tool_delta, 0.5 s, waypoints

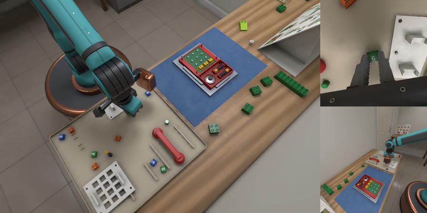R -131 613 265, 0 100 0, -82 0 57, 17. Camera 646, -3 91 42, 100 3 0

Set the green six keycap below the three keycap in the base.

R388469455500500447483
